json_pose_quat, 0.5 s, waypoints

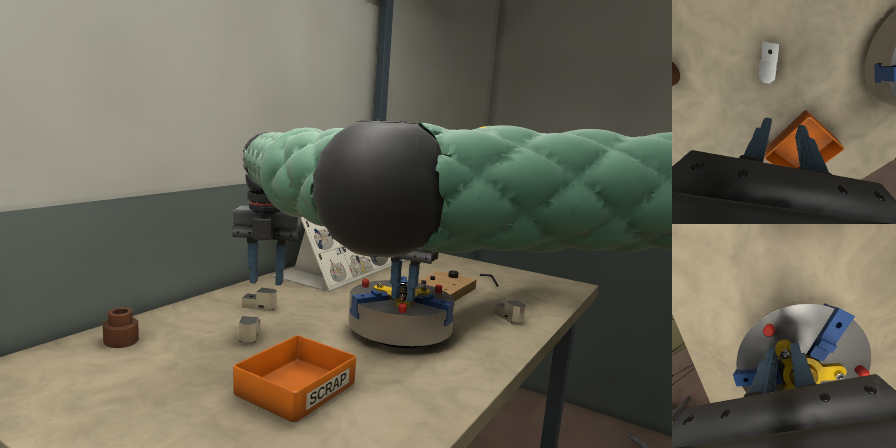R 690 140 105, 0 0 -100, 99 16 0, 20. L 850 351 150, 0 0 -100, -87 -50 0, 35. Base. Camera 208 1048 451, 57 -80 -21, -81 -59 5
{"right": {"position": [0.690, 0.140, 0.105], "rotation": [0.001, -0.649, -0.760, -0.002], "gripper": 0.020}, "left": {"position": [0.850, 0.351, 0.150], "rotation": [0.002, 0.866, -0.500, 0.000], "gripper": 0.035}, "base": [0.000, 0.000, 0.000]}

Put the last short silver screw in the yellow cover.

{"right": {"position": [0.690, 0.138, 0.108], "rotation": [0.002, -0.417, -0.909, -0.002]}}
